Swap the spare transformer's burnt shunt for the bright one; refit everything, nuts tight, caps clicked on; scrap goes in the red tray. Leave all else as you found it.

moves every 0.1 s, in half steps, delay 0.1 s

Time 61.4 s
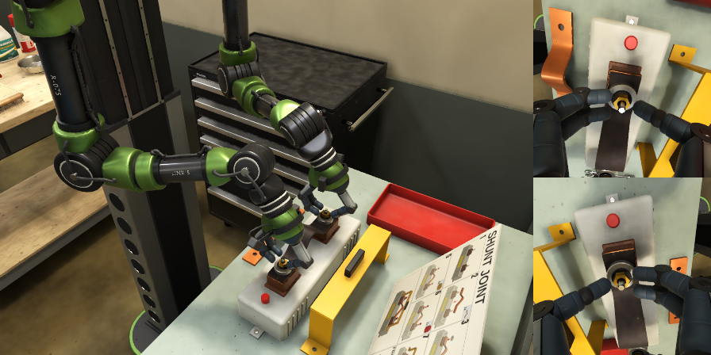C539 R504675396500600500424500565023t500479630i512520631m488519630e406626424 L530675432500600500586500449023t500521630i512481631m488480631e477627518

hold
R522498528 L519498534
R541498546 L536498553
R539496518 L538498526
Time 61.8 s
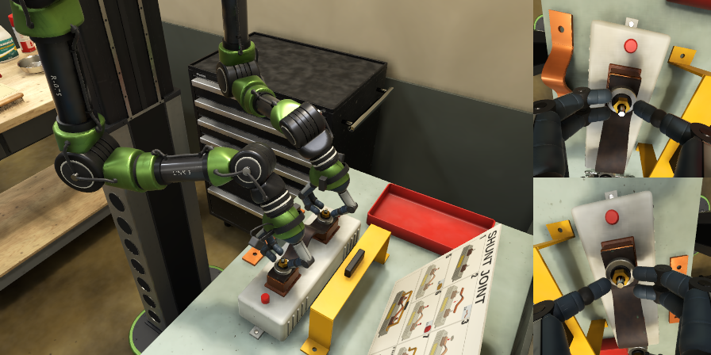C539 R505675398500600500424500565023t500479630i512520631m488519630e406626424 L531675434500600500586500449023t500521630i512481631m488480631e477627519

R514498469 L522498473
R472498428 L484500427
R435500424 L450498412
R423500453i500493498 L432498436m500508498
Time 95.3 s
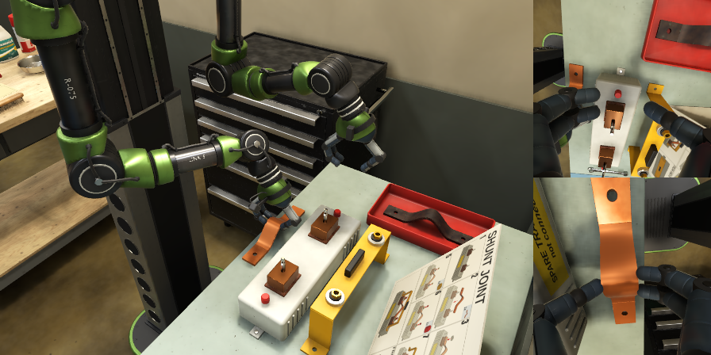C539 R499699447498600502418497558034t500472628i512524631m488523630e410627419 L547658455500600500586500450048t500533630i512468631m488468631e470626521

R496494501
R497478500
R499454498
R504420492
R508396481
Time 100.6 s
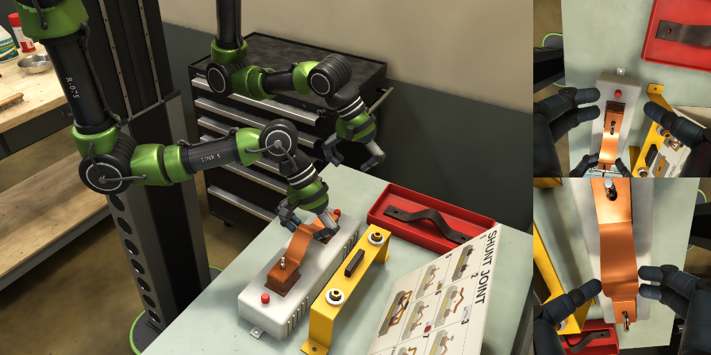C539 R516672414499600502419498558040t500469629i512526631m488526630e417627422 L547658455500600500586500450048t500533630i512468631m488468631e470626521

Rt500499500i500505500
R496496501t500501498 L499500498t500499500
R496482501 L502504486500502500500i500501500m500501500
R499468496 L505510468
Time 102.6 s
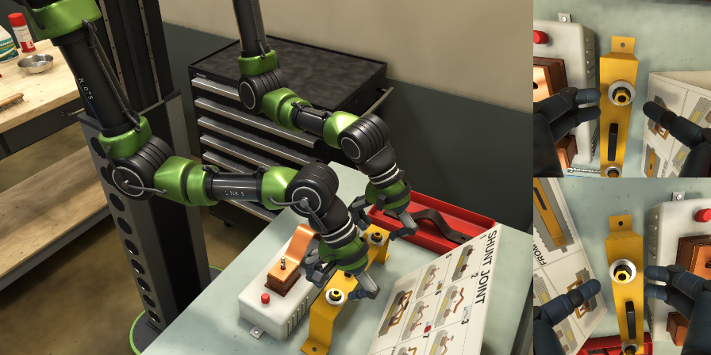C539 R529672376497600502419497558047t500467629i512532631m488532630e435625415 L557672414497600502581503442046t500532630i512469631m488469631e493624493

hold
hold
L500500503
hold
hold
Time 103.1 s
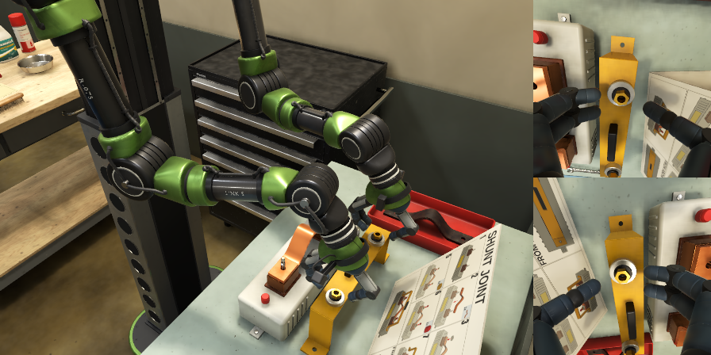C539 R529673375497600502419497558047t500467629i512532631m488532630e435625415 L557673414497600502581503442046t500532630i512469631m488469631e493624493

hold
R497516502 L497516500
R497532502 L497532500
R495542504 L496540501
R497536502 L497534502
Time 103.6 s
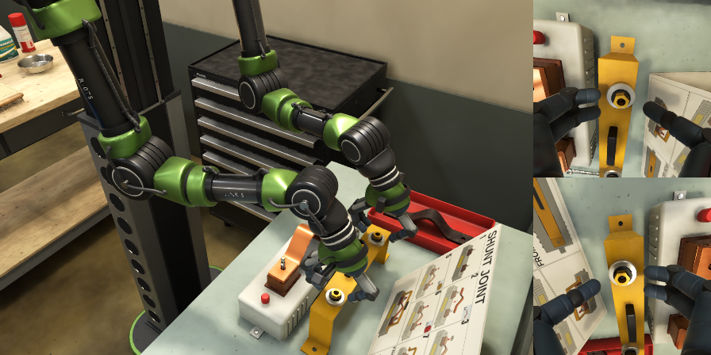C539 R529675376497600502419497558047t500467629i512532631m488532630e435625415 L557675414497600502581504442046t500532630i512469631m488469631e493624493

R497524502 L497522502
L498512501
hold
hold
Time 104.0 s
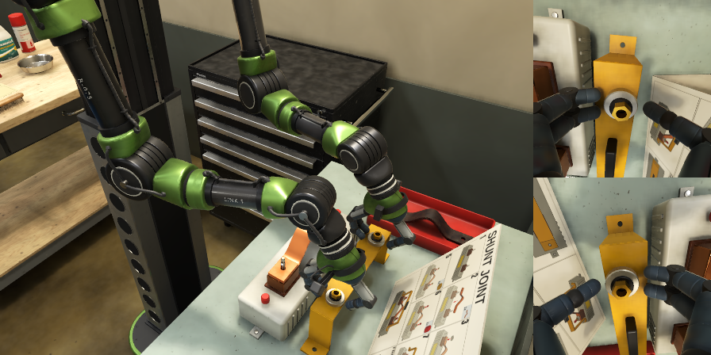C539 R529680376497600502419497558047t500467629i512532631m488532630e434625415 L557680414497600502581504442046t500532630i512469631m488469631e493624493

hold
Rt500504500i500496500m500496500 Lt500496500i500504500m500504500
Rt500505500i500495500m500495500 Lt500495500i500505500m500505500
Ri500495500m500495500 Lt500495500i500505500m500505500
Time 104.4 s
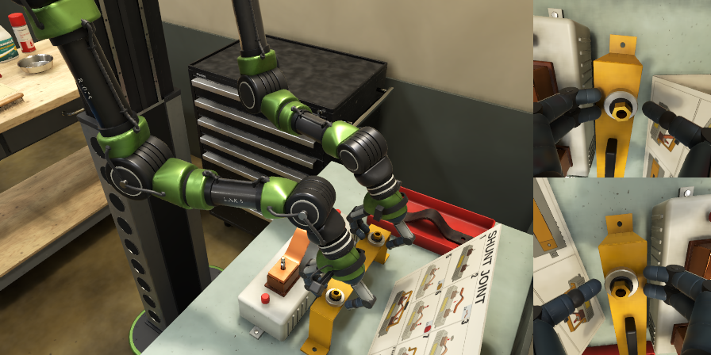C539 R528680376497600502419497558044t500469629i512530630m488530630e434625415 L557680414497600502581504442043t500530630i512470630m488470630e493624493

Rt500505500i500495500m500495500 Lt500495500i500505500m500505500
Rt500505500i500495500m500495500 Lt500495500i500505500m500505500
Rt500499500i500495500m500495500 Lt500495500i500505501m500505501
Rt500498500i500495500m500495500 Lt500499500i500504501m500504501
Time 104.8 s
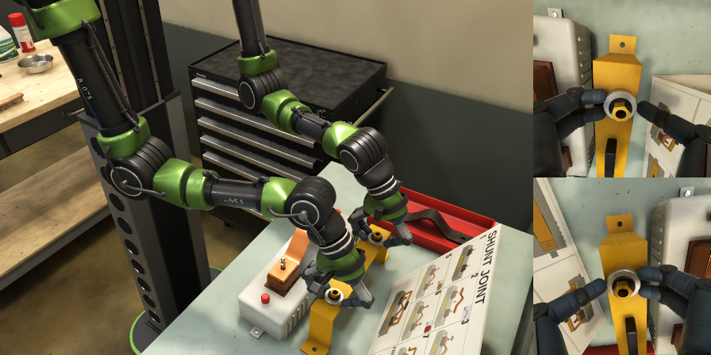C539 R529680376497600502419497558032t500475629i512524630m488524630e434625415 L557680414497600502581504442032t500525630i512476630m488476630e493624493

Ri500495500m500501500 Lt500498499i500501500m500501500
Ri500495500m500502500 Lt500495497i500503499m500502499
Rt500501500i500499500m500499500 Lt500491495i500505498m500504498
Rt500505498i500498499m500495499 Lt500490495i500506498m500505498
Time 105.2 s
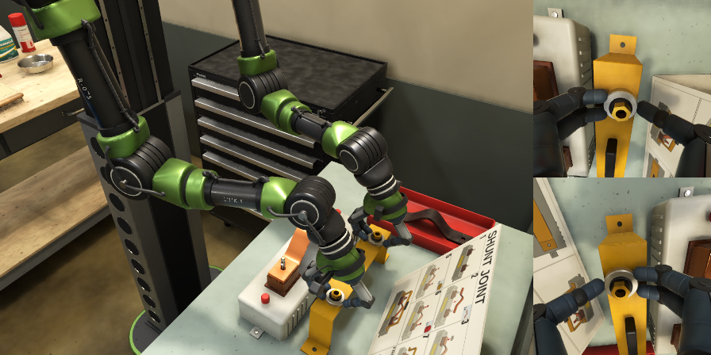C539 R528680376497600502419497558032t500472629i512520631m488524630e434625415 L557680414497600502581504442030t500524629i512476630m488477630e493624493

Rt500509497i500496498m500493498 Lm500506498
Rt500509496i500495497m500494497 Lt500492497
Rt500508497i500494498m500493498 Li500507498
hold
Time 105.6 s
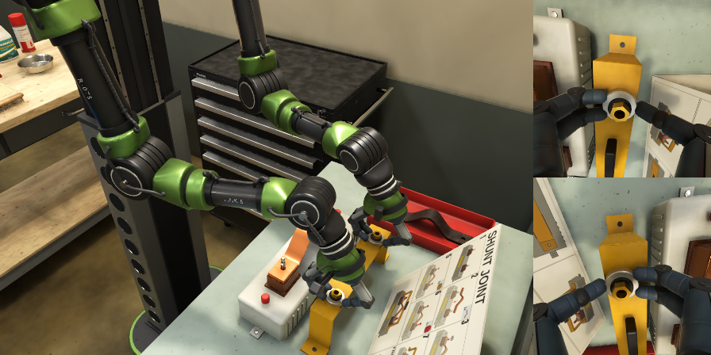C539 R528680376497600502419497558028t500475628i512520630m488521630e434625415 L557680414497600502581504442029t500522628i512476630m488477630e493624493

hold
R500496503 L498498501
hold
R498494501 L498496501
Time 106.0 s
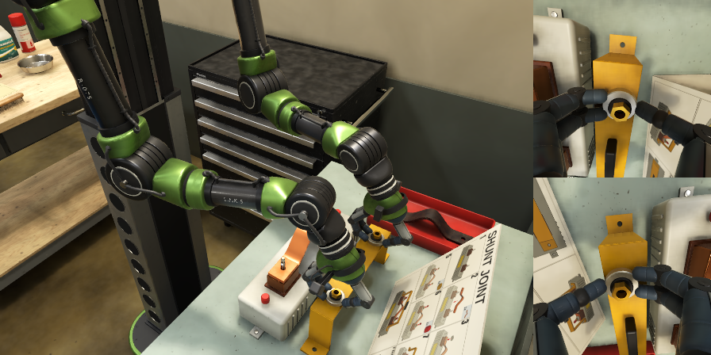C539 R529680376497600502419497558028t500475628i512519630m488521631e434625415 L557680414497600502581504442029t500522629i512476630m488477630e493624493

R498492501 L498492501t500494498i500506498m500505498
R498490501 L498488501t500495499i500505499m500504499
R498486501 L498486501i500505498
R498484501 L498486501t500495498
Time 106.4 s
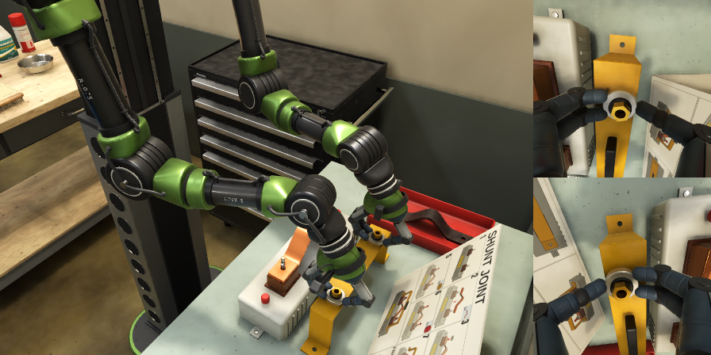C539 R529679376497600502419496558028t500475628i512519630m488521631e434625415 L557679414497600502581503442029t500523629i512476630m488477630e493624493

L498488501
Lt500494497m500504498
Lt500493497i500506498m500505498
hold
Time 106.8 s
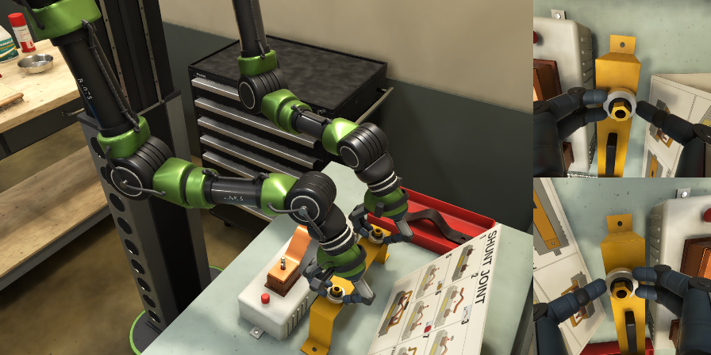C539 R529677376498600502419497558028t500475628i512519630m488521631e434625415 L557677414497600502581503442029t500523629i512476630m488477630e493624493

Lt500492496i500507497
Lm500506497
R497488502 L495490504
R492474506500502500500 L492474506
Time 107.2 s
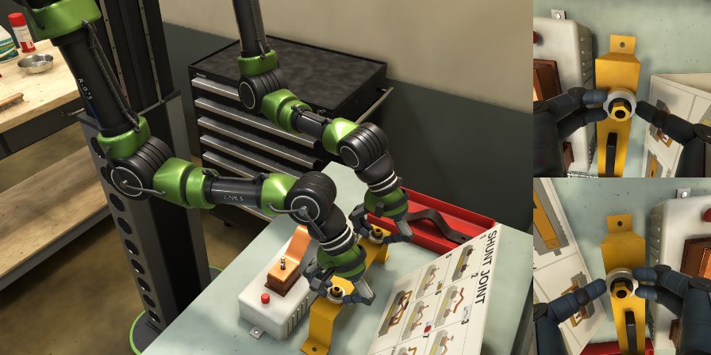C539 R529677376497600502419497558028t500475628i512519630m488521631e434625415 L557677414497600502581503442028t500523629i512476630m488477630e493624493

R479464516 L478464514500498500500
R461464531500504500500 L456464529500496500500
R443470544500506500500 L439470542500494500500
R432474553500506500500 L428474548500494500500
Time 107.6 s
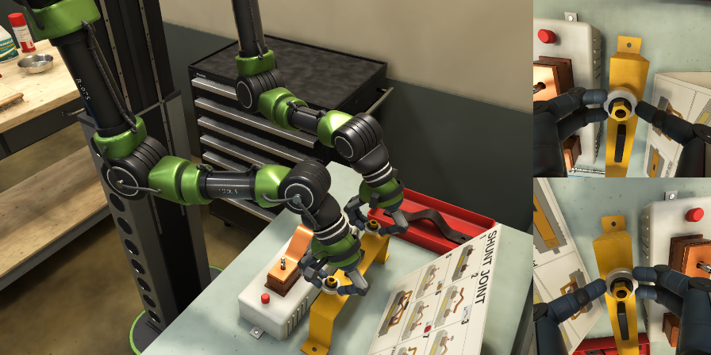C539 R525672379498600502420497559028t500475628i512519630m488521631e432625416 L552672417497600502582503443028t500522629i512476630m488478629e491625496

R431476554500506500500i500494497m500493496 L427476549500494500500
R431478554500506500500 L427478549500492500500
R432478553498506501500 L430478550501492502500
R432478553501506502500 L428480548501492502500
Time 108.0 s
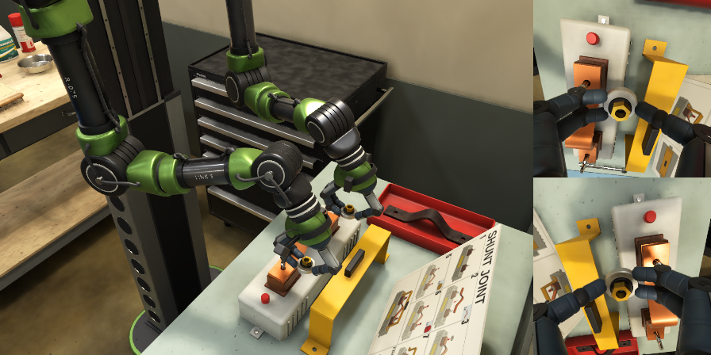C539 R513668388498600502422497562028t500475628i512519630m488520630e420627421 L540668425498600501584503446028t500522629i512476630m488478629e484627506

R442488545501506502500 L439488542
R459506532 L455506530500496500500
R476516518 L475516517
R489514509
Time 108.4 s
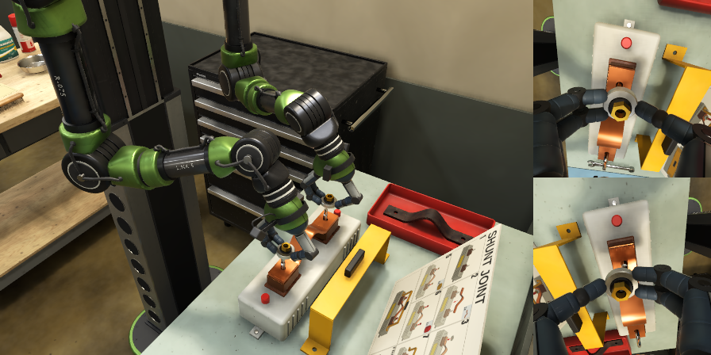C539 R504667395498600502424497565028t500475629i512519630m488520630e410627423 L531667431497600501586503449028t500522629i512476630m488478629e479627515

R497506502
hold
hold
hold
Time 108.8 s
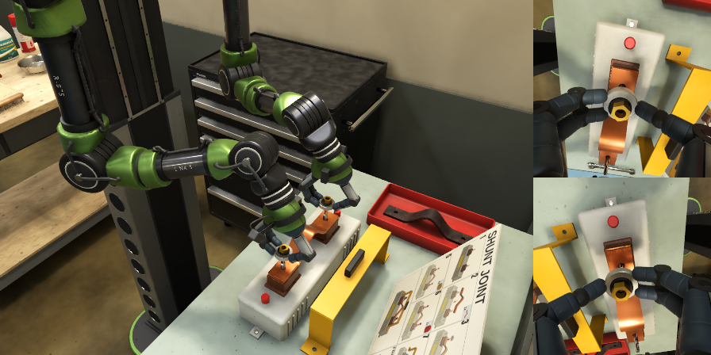C539 R504669395497600503424496565028t500475629i512519630m488520630e408627424 L530669432497600501586503449028t500522629i512476630m488478629e478627516

hold
hold
R494502499 L497504502
R490506497 L498512504
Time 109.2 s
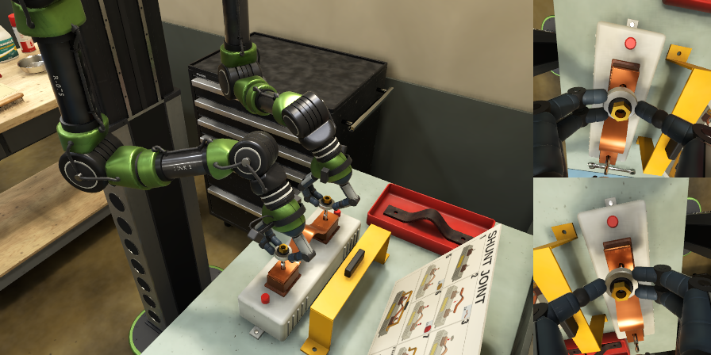C539 R503669395498600503424496565028t500475629i512519630m488520630e408627424 L530669432497600501586503449028t500522629i512476630m488478629e478627516

R490514497 L496518505
R493520501 L497524502
R496530501 L497528502
R498536501 L498534501t500493498i500508497m500505499
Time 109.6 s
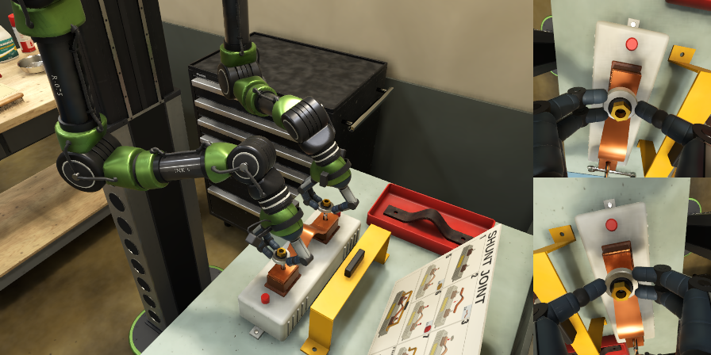C539 R502671395497600503424496565028t500475628i512519630m488520630e407626424 L530672432497600501586503449028t500522629i512476630m488478629e478627517

R498542501 L498538504
R498542501 L498536504
R496526501 L496526505
R496512501
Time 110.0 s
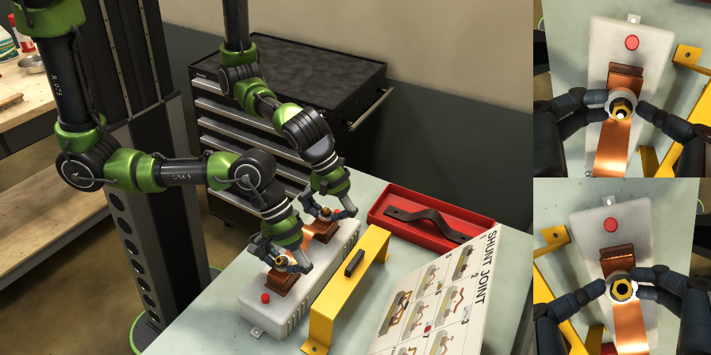C539 R503678395497600503424496565027t500475628i512517629m488520629e406626424 L530678432497600501586503449028t500523630i512477630m488479630e477627517

hold
hold
hold
hold
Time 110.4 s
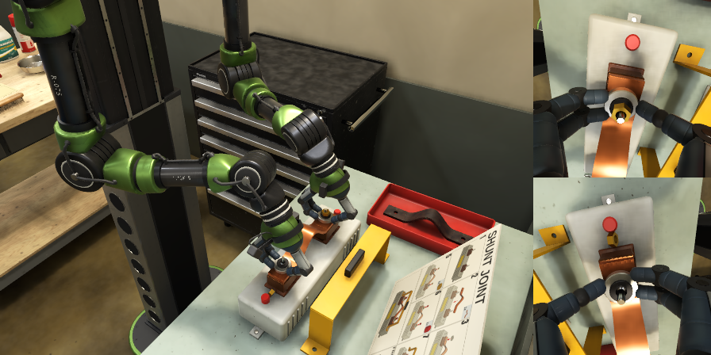C539 R503679395498600503424497565027t500475628i512517629m488520629e406626424 L530679432497600501586503449028t500523630i512477630m488479630e477627517

hold
R498498501 L498498501
hold
hold
hold
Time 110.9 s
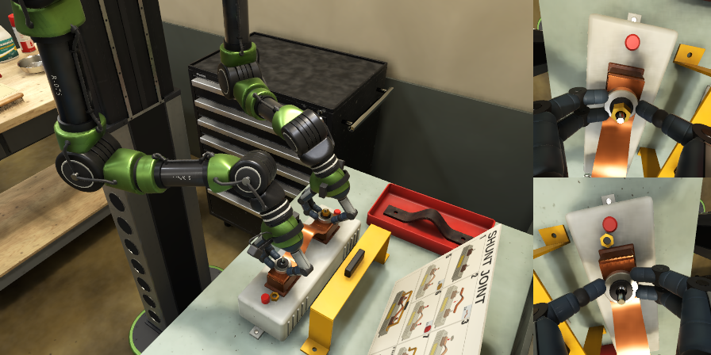C539 R503679395497600503424496565027t500475628i512517629m488520629e406626424 L530679432497600502586503449028t500523630i512477630m488479630e477627517

R498498501
hold
Rt500507498i500497499m500493498
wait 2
Rt500504499i500498500m500496499 Lt500495498i500504499m500502500
Rt500500499i500499500m500499500 Lt500499500i500501500m500501500
